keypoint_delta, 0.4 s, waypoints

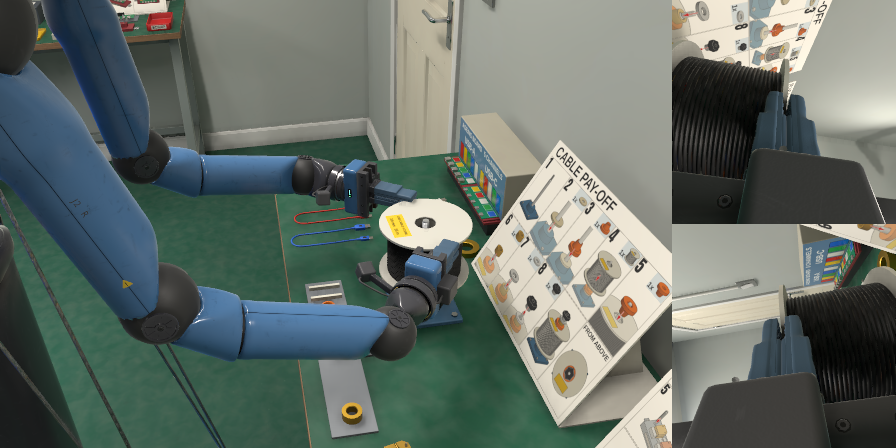R 157 643 900, 49 0 87, 0 100 0, 4. L 107 643 1066, 88 0 -48, 0 -100 1, 4. Base. Camera 1630, -2 54 84, 100 4 0

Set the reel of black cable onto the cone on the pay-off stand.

R499515500498505501498496501 L500515499500504501500495500 B500500500
